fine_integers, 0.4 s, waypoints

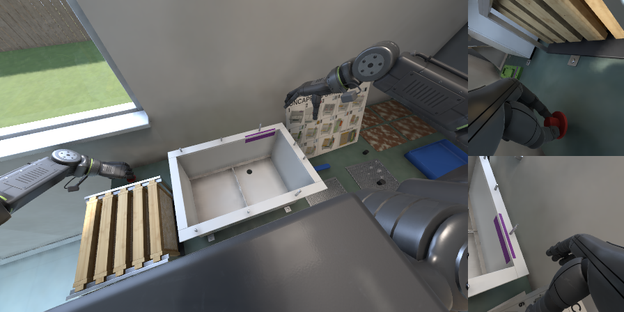R 422 -360 297, 0 0 -100, 82 58 0, 81, tips 13 -10 103, 18 89 104, 3 90 105, -11 90 102, -24 88 86. L 532 303 40, 24 -9 -97, 35 94 0, 3, tips 13 -29 104, 13 -52 105, 6 -37 57, -8 -34 51, -18 -33 46. Base. Head -19 57. Camera 119 -24 646, 51 -18 -84, -33 -94 0
42246,-36003,29734,-14475,-27866,-41,8060,1254,-1038,10328,1774,8900,10427,332,8962,10528,-1054,8991,10218,-2366,8785,8576,53191,30286,3995,5116,28353,-701,300,1262,-2871,10428,1290,-5153,10539,556,-3709,5696,-830,-3355,5134,-1766,-3306,4616,0,0,0,-3376,9989

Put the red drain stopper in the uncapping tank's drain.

42254,-36005,29755,-14489,-27880,-62,8060,1252,-1034,10330,1776,8898,10428,330,8961,10529,-1056,8989,10218,-2367,8783,8577,53206,30270,4545,5115,28425,-663,0,1360,-4177,10003,1499,-3821,10094,557,-3709,5420,-829,-3352,4916,-1768,-3356,4399,53,10,9,-3364,9988
